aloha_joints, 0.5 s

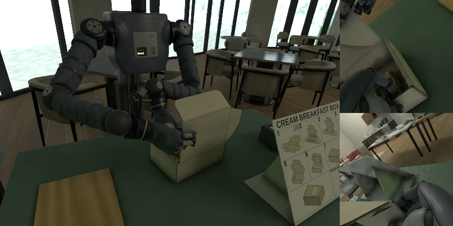R joints 42 38 -44 81 110 -43 19, 604 -94 965, -21 91 -35, 98 19 -8, 5, tips 15 37 122, 23 57 124, 6 57 124, -10 41 59, -22 41 54. L joints 35 -3 -65 96 1 -100 69, 445 -101 838, -8 -2 -100, -99 -5 8, 0, tips 14 -45 123, 22 -57 122, 6 -56 122, -10 -43 56, -22 -42 51. Torso joints 709. Base. Camera 1042 -454 1311, -75 49 -44, 53 85 3
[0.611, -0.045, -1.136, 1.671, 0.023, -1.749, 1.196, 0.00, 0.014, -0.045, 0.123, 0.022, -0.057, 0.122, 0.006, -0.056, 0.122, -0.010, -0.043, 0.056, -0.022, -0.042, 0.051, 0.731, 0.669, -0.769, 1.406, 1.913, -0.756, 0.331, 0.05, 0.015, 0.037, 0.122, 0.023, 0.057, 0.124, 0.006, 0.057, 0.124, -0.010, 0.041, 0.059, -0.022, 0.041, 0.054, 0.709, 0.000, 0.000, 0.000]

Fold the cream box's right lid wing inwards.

[0.599, -0.041, -1.144, 1.632, 0.029, -1.722, 1.196, 0.00, 0.020, -0.077, 0.105, 0.021, -0.044, 0.117, 0.005, -0.045, 0.116, -0.010, -0.043, 0.056, -0.021, -0.041, 0.052, 0.738, 0.656, -0.764, 1.375, 1.922, -0.771, 0.314, 0.00, 0.015, 0.051, 0.118, 0.022, 0.050, 0.122, 0.006, 0.048, 0.121, -0.010, 0.043, 0.057, -0.022, 0.041, 0.052, 0.708, 0.000, 0.000, 0.000]
